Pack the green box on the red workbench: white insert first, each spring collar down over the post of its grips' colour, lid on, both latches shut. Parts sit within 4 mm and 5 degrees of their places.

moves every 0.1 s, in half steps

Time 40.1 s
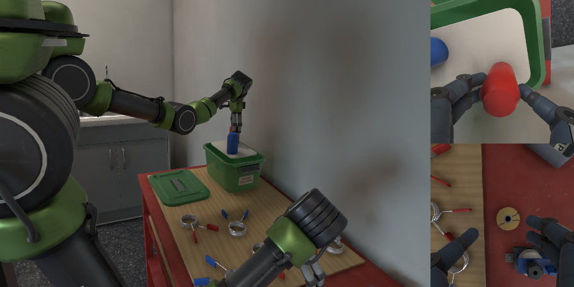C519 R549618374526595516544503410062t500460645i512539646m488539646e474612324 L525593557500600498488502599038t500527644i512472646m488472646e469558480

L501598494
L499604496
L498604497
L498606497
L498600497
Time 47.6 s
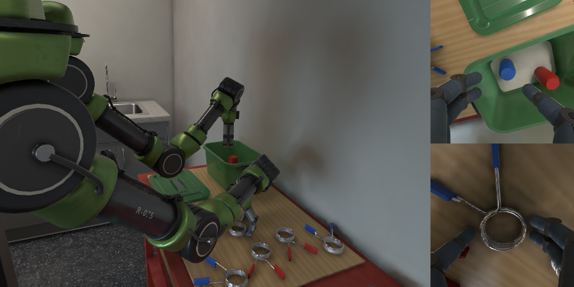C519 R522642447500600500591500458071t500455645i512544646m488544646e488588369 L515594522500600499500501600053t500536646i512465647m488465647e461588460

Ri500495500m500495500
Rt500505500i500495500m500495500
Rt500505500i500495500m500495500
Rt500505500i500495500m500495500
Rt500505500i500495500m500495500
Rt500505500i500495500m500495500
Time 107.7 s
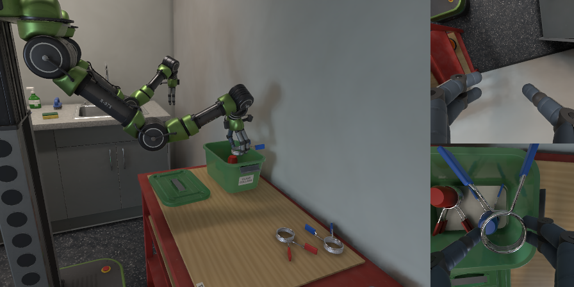C519 R525601524516599501548493412051t500467644i512534646m488535646e446574486 L439584677500600499497501600053t500536646i512465647m488465647e386578613

R457504529
R480500513502504513500
hold
R497498500
hold
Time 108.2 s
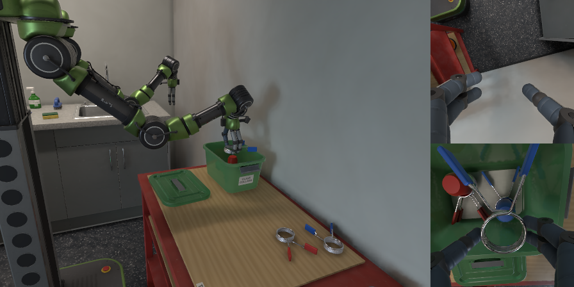C519 R520602528505600502544500410051t500467644i512534646m488535646e446574487 L439583677500600499497501600053t500536646i512465647m488465647e386578613

hold
hold
R498498497
R499498496
hold
R499498496
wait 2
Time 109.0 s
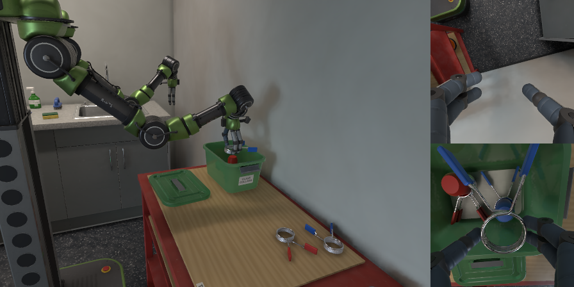C519 R520602527505600502544500410051t500467644i512534646m488535646e446574487 L439583677500600499497501600053t500536646i512465647m488465647e386578613

hold
R500530497498504501500
R500560497496508505500
R501586494496510508500
R502590496498510507500
R499580496
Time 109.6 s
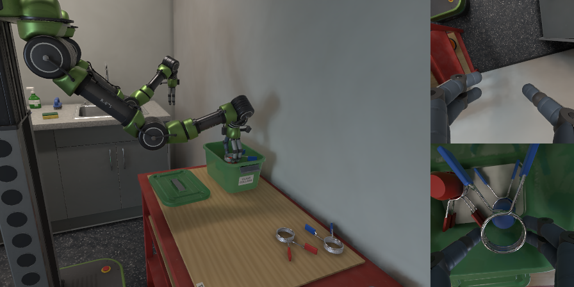C519 R521613527501600500540500409051t500467644i512534646m488535646e446575487 L439583677500600499497501600053t500536646i512465647m488465647e386578613

R500568497
R499560498t500523494i500480495
R499560498
R499564498
R499564498
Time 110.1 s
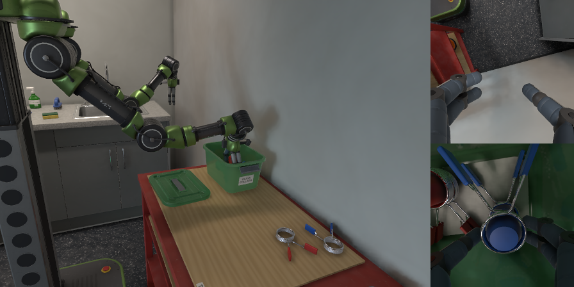C519 R521626527500600500539500408051t500467644i512534646m488535646e444576486 L439583677500600499497501600053t500536646i512465647m488465647e386578613

R499556498
R499544498
R499526498
hold
hold
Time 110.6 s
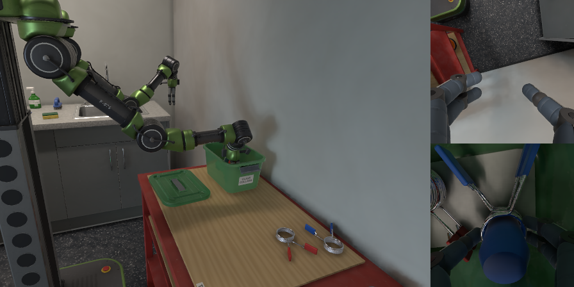C519 R521635527501600500539500408051t500467644i512534646m488535646e444576486 L439583677500600499497501600053t500536646i512465647m488465647e386578613

hold
hold
Rt500512498i500490498m500489498
Rt500501500i500499500m500499500
Rt500499500i500501500m500502500
Rt500498500i500503500m500503500
Rt500498500i500503500m500503500
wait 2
Rt500498500m500499500
R499482498m500499500
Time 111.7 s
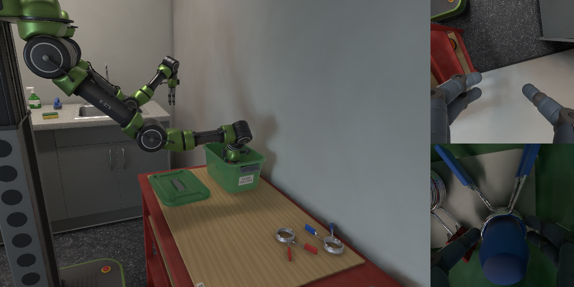C519 R521635527501600500539500408058t500463645i512538646m488539646e444576486 L439583677500600499497501600053t500536646i512465647m488465647e386578613

R497454500t500498501i500501500
R497414500
R497378500
R498354497
R497342492502502496500
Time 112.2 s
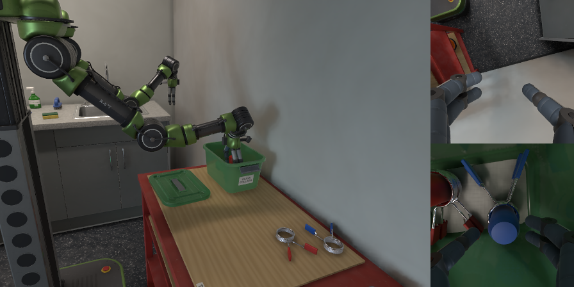C519 R521619527501600500539500408060t500461645i512538646m488538646e445575486 L439583677500600499497501600053t500536646i512465647m488465647e386578613

R508362467502514493500
R523406423502534493500
R539452384503552498500
R547488358503564500500
R552506349504570502500
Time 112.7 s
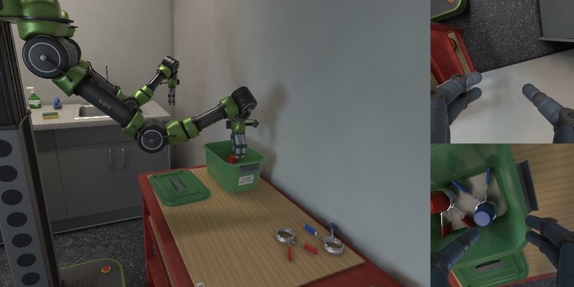C519 R526601512504600501517501401060t500461646i512538646m488538646e447575479 L439584677500600499497501600053t500536646i512465647m488465647e386578613

R554514345502572503500
R554516345501572502500
R553518343501572502500
R552518345501572502500
R553516343500572503500
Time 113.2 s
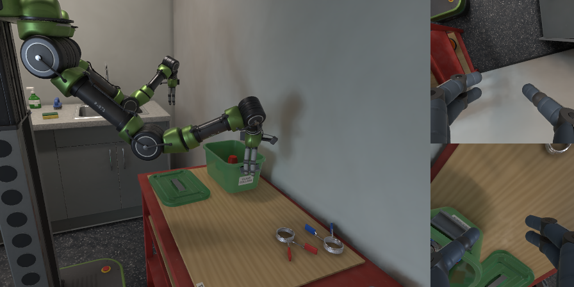C519 R537604482502600501467502405060t500461646i512538646m488538646e448575466 L439583677500600499497501600053t500536646i512465647m488465647e386578613

R553516346500572503500
R554516345498570501500
R554520348498570501500
R552524349498570501500
R543534371498560501500
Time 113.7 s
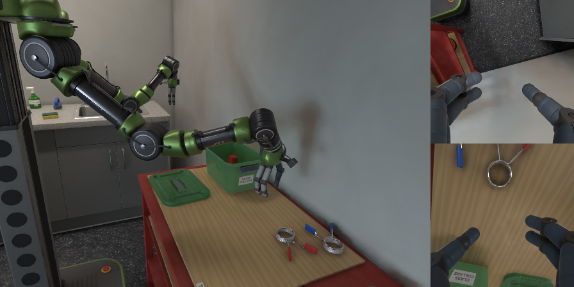C519 R547608454500600501430501429060t500461646i512538646m488538646e452569454 L439583676500600499497501600053t500536646i512465647m488465647e386578613

R532544402499546498500
R518542440499528498500
R507530470
hold
hold
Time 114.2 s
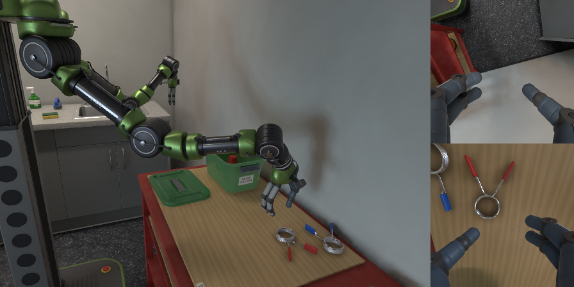C519 R553616438500600500414500449060t500461646i512538646m488538646e453566449 L439583676500600499497501600053t500536646i512465647m488465647e386578613

hold
hold
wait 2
R497496502
R496496505
hold
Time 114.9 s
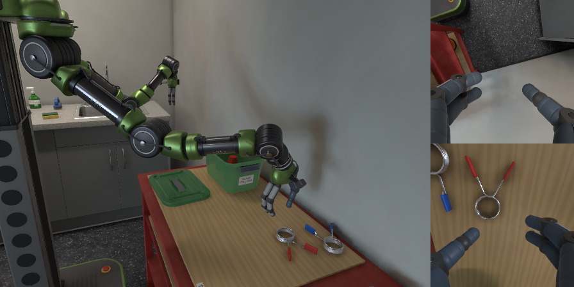C519 R553616438500600500414500449060t500461646i512538646m488538646e453566449 L439583676500600499497501600053t500536646i512465647m488465647e386578613

hold
hold
hold
B503497500
B512488500
B521478500
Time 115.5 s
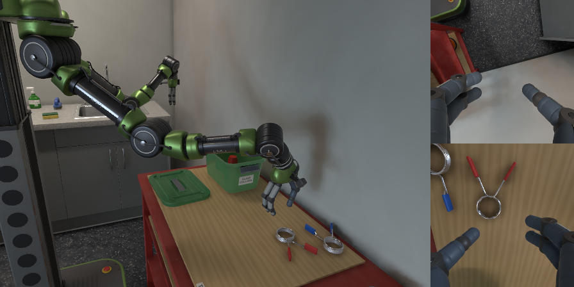C519 R554614438501600500414501449060t500461646i512538646m488538646e456566448 L440583676500600499497501600053t500536646i512465647m488465647e389578612

B526473500
B523476500
B514486500
hold
hold
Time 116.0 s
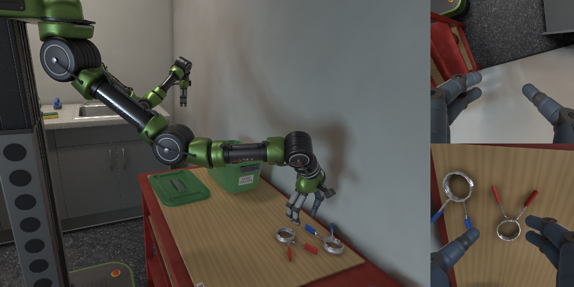C519 R570618431499600501414500449060t500461646i512538646m488538646e468566443 L456583669499600500497500600053t500536646i512465647m488465647e401578607

hold
hold
hold
hold
hold
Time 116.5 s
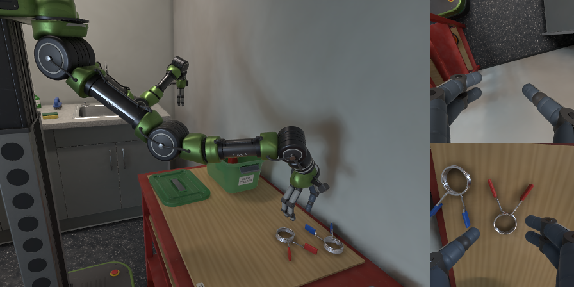C519 R567616433500600500414500449060t500461646i512538646m488538646e468566443 L453584671500600499497501600053t500536646i512465647m488465647e400578607

hold
hold
hold
hold
hold
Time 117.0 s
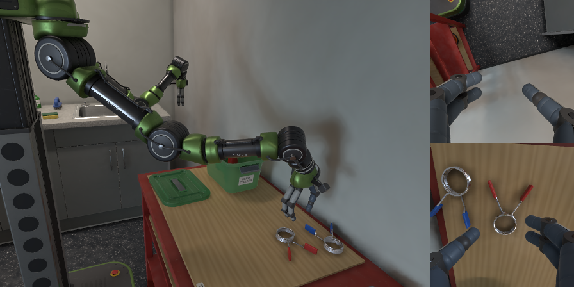C519 R567615432501600500414501449060t500461646i512538646m488538646e467566443 L453583670500600499497501600053t500536646i512465647m488465647e400578607

hold
R490520510t500494500i500506500m500506500
R482540523
R473566537m500505500
R471578541
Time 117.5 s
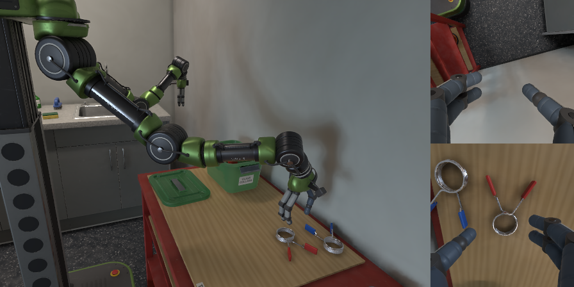C519 R566621435500600500414500449071t500456646i512543646m488543647e465569445 L453583670500600499497501600053t500536646i512465647m488465647e400578607

R473584540
R477580532
R484572522500498500500
R488560511
R494550505
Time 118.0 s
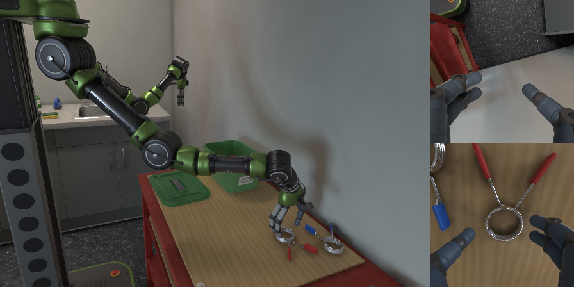C519 R562635441500600500414500448072t500455646i512544646m488544646e461575448 L453583670500600499497501600053t500536646i512465647m488465647e400578607

R497542502
R496528501
R497514500
hold
hold
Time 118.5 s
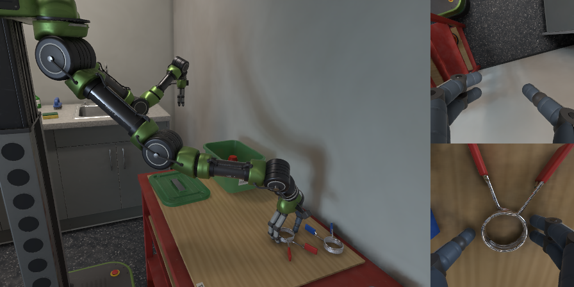C519 R562642441500600500414500448072t500455646i512544646m488544646e462574448 L453583670500600499497501600053t500536646i512465647m488465647e400578607

hold
Rt500504500i500496500m500496500
Rt500512500i500488500m500488500
Rt500512500
Rt500510500i500489500m500488500
Rt500505499i500496500m500496500
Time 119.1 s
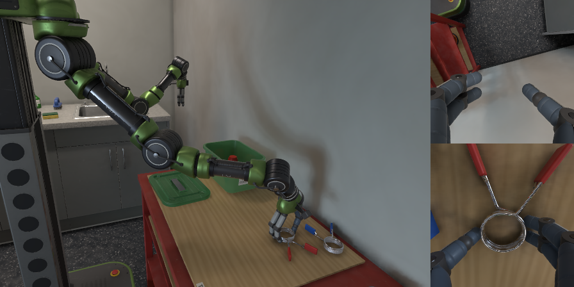C519 R562642441500600500414500448054t500464646i512536646m488536647e462574448 L453583670500600499497501600053t500536646i512465647m488465647e400578607

Rt500515496i500489498m500491498
Rt500524492i500482496m500483496
Ri500481496m500482496
R498494501t500524493i500478495m500479496
R497468500500500500500i500477495
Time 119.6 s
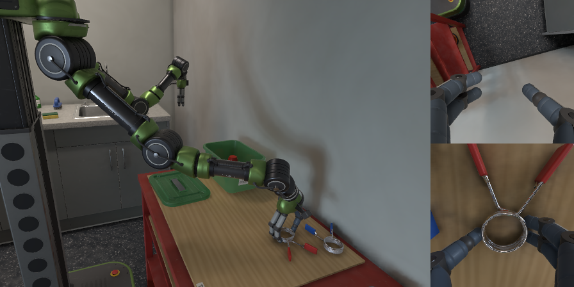C519 R562642441500600500414500448051t500468644i512535646m488535646e462574448 L453583670500600499497501600053t500536646i512465647m488465647e400578607

R494436502496494501500
R476418505481470501500
R460416513464442505500
R449432518450418507500
R451448524445404506500
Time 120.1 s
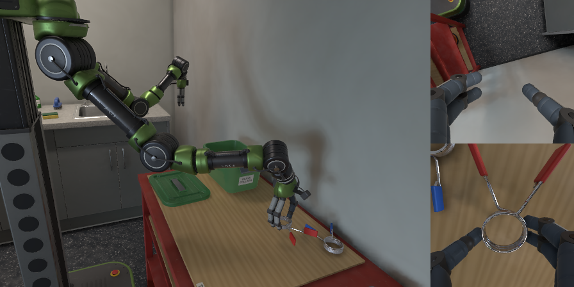C519 R557629442500599485430489430050t500468644i512535646m488535646e459578451 L453583670500600499497501600053t500536646i512465647m488465647e400578607

R461456529444398504500
R473458535444394502500
R485456544446394501500
R497452552447396499500
R505448564450398497500
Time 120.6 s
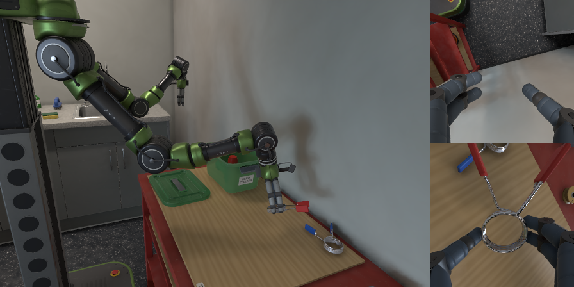C519 R553621449522587455490456411050t500468644i512535646m488535646e454583459 L453583670500600499497501600053t500536646i512465647m488465647e400578607

R512446573454398495500
R518444584458400494500
R519446593458402494500
R519444603460402493500
R519444610461404491500
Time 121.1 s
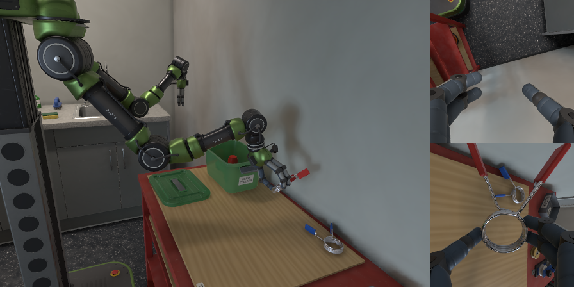C519 R557610465557571458542432440050t500468644i512535646m488535646e451585468 L453583670500600499497501600053t500536646i512465647m488465647e400578607

R517444617462406493500
R513446622464408492500
R509448626463408490500
R504448629461410491500
R496450632461410491500
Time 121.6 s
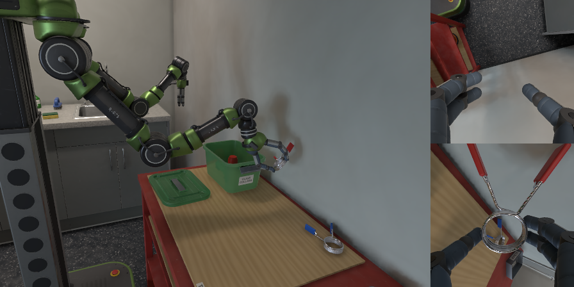C519 R561599490579560486559420494050t500468644i512535646m488535646e450585476 L453583671500600499497501600053t500536646i512465647m488465647e400578607

R492454633461410494500
R484458634459410495500
R477460634456410495500
R469464633455410496500
R462466630452410499500
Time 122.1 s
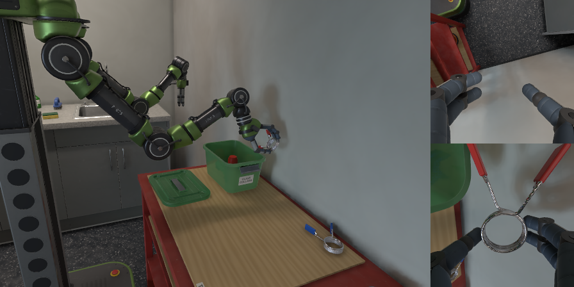C519 R559591518579558520542425550050t500468644i512535646m488535646e450583485 L453583671500600499497501600053t500536646i512465647m488465647e400578607

R454470626448410501500
R448476621445410503500
R439480612442408506500
R432484603438408511500
R425486590434410514500
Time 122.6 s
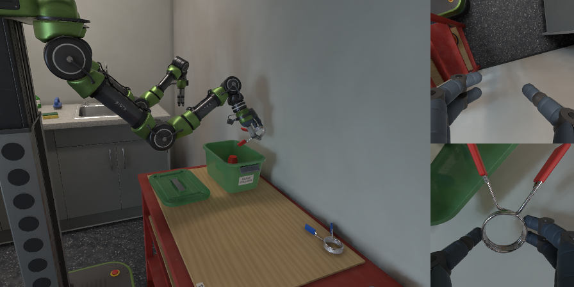C519 R550587541561570538504449586050t500468644i512535646m488535646e450578496 L453584671500600499497501600053t500536646i512465647m488465647e400578607

R420488580430412520500
R413492564427414526500
R411500548426420535500
R419532532429432542500
R433566517437446546500
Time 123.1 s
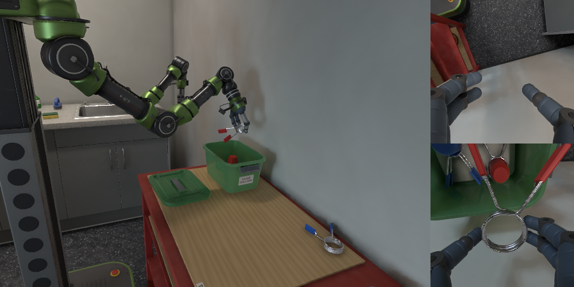C519 R531588556522595521451492587050t500468644i512535646m488535646e450569509 L453584671500600499497501600053t500536646i512465647m488465647e400578607

R456584508451464541500
R476582501468480531500
R490558497483492518500
hold
hold
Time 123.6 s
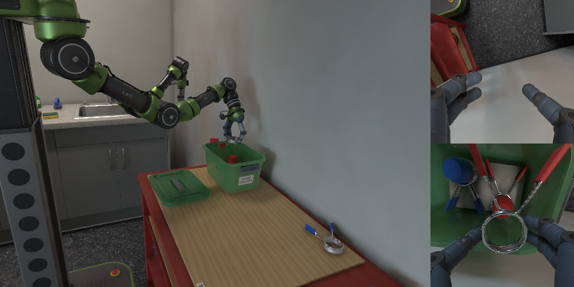C519 R526602557500600500439500579050t500468644i512535647m488535646e451564514 L453584671500600499497501600053t500536646i512465647m488465647e400578607

Rt500523494i500477494m500479495
R498498497
hold
hold
R498498497
R498498494
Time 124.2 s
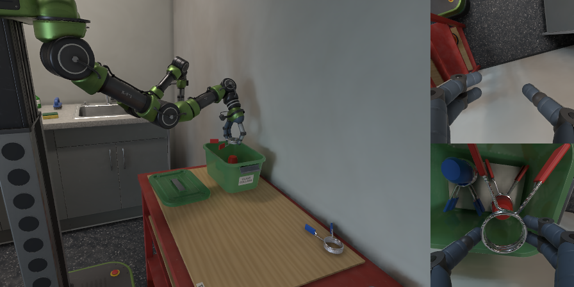C519 R525602557500600500439500579051t500467645i512535646m488535646e451564514 L453584671500600499497501600053t500536646i512465647m488465647e400578607

hold
R498498494
hold
hold
R499530496
R500560497500502500500
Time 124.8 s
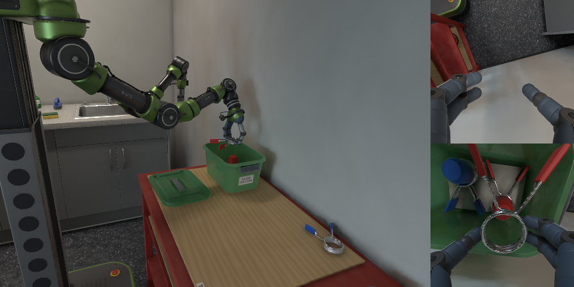C519 R525603556501600500439500579051t500467645i512535646m488535646e451564513 L453584671500600499497501600053t500536646i512465647m488465647e400578607

R499584496
R499588496
R499580496
R499568496
R499562496
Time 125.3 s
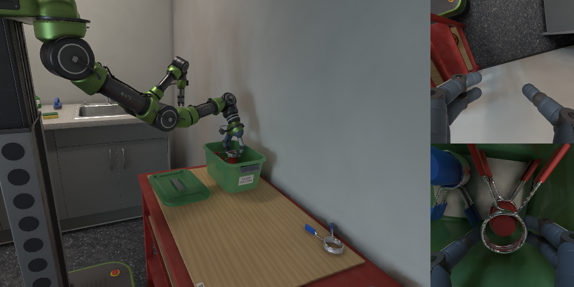C519 R526619556500600500439500579051t500467645i512535646m488535646e450566512 L453584671500600499497501600053t500536646i512465647m488465647e400578607

R498558494
R496552495
R496540495
R496524495
hold
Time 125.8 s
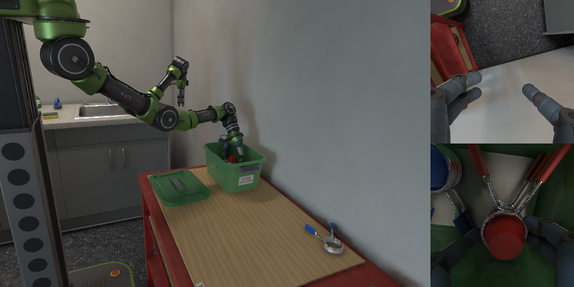C519 R526629556500600500439500579050t500467645i512535646m488535646e450566512 L453584671500600499497501600053t500536646i512465647m488465647e400578607

hold
R498500497
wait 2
Rt500518496i500484496m500485497
Rt500506499i500494499m500495499
Rt500499500i500501500m500501500
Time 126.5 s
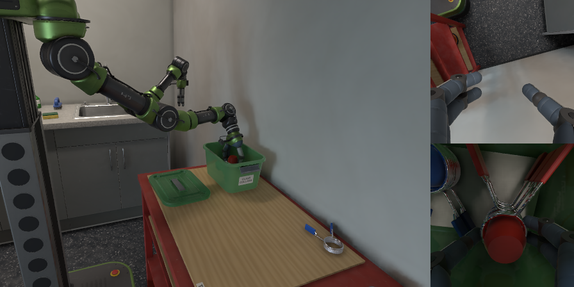C519 R526630556500600500439500579053t500465645i512535646m488536646e450566512 L453584671500600499497501600053t500536646i512465647m488465647e400578607

Rt500498500i500502500m500502500
Rt500497500i500503500m500503500
Rm500503500
Ri500502500
Rt500498500i500501500m500501500
R499494496
R499464496t500498500
R499428496
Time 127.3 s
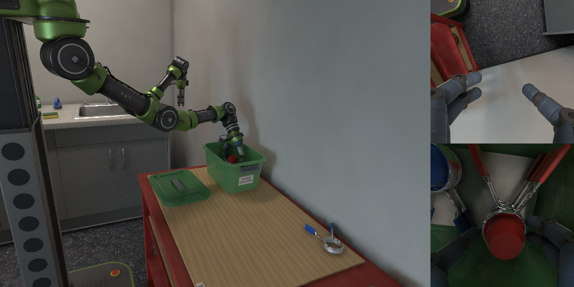C519 R526629556500600500439500579060t500462645i512538646m488539646e450566512 L453584671500600499497501600053t500536646i512465647m488465647e400578607

R498384497
R498358497
R498360497
R498382497
R498424497
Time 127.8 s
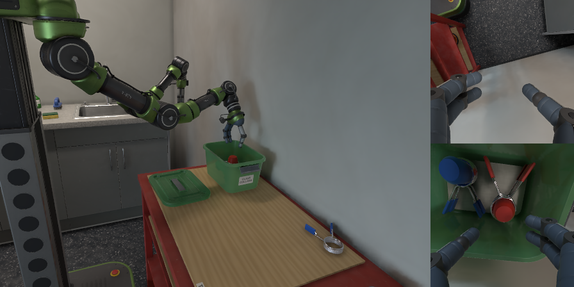C519 R526603556501600500439500579061t500461645i512538646m488539646e451565513 L453584671500600499497501600053t500536646i512465647m488465647e400578607

R498460497
hold
hold
hold
hold
B500498500
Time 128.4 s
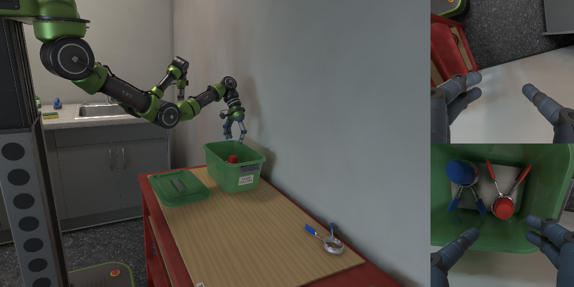C519 R526600556500600500439500579061t500461645i512538646m488539646e451563513 L453584671500600499497501600053t500536646i512465647m488465647e400578607

B500491500
R499498496 B500481500
B500471500
B500462500
B500453500
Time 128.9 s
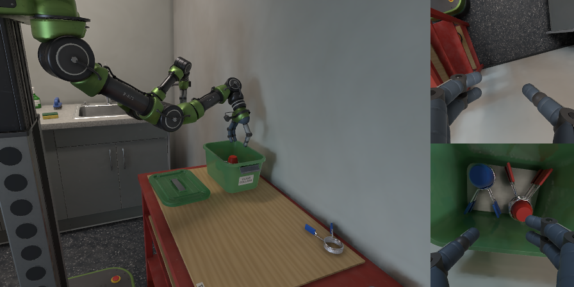C519 R531600543500600500439500579061t500461645i512538646m488539646e456563502 L458584658500600499497501600053t500536646i512465647m488465647e405578596

B500446500
B500441499
B500436499
B500433500
B500432500
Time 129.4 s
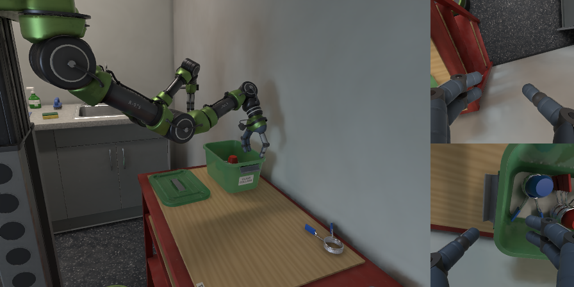C519 R544600512500600500439500579061t500461645i512538646m488539646e468563473 L471584627500600499497501600053t500536646i512465647m488465647e418578566

B500432500
B500432499
B500435500
B500440500
B500446500
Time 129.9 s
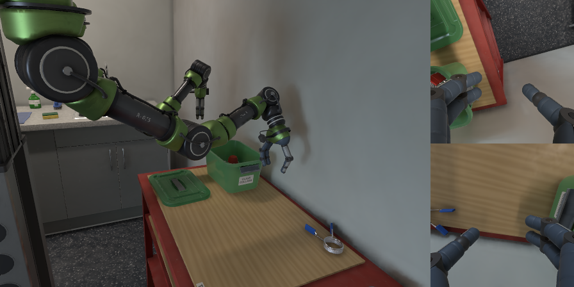C519 R558600479500600500439500580061t500461645i512538646m488539646e482563440 L485583594500600499497501600053t500536646i512465647m488465647e431578534

B500452499
B500460500
B500469500
B499479500
B499489500
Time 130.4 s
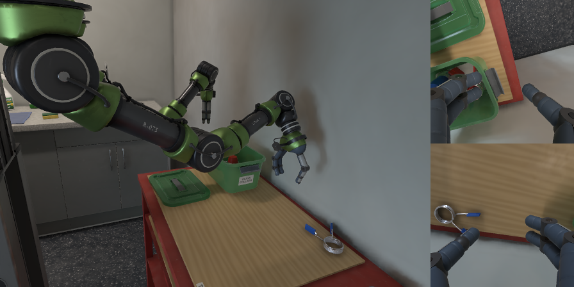C519 R565600462500600500439500580061t500461645i512538646m488539646e490563421 L492583577500600500497500600053t500536646i512465647m488465647e439578515

hold
hold
hold
hold
hold
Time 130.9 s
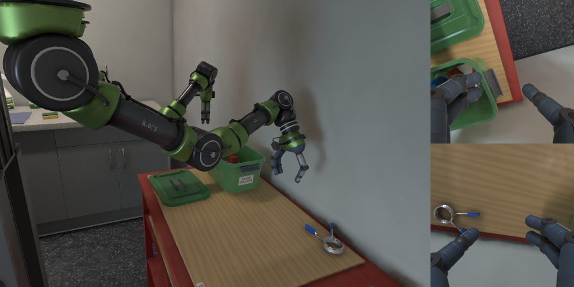C519 R564600463500600500439500580061t500461645i512538646m488539646e490563421 L491584579500600499497501600053t500536646i512465647m488465647e439578515

hold
hold
hold
hold
hold
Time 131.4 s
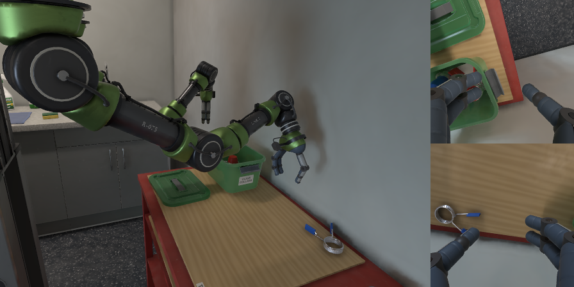C519 R564600463500600500439500580061t500461645i512538646m488539646e490563421 L492584578500600499497501600053t500536646i512465647m488465647e439578514

hold
hold
R513506478500486500500
R528516457500468500500
R551530427500444500500
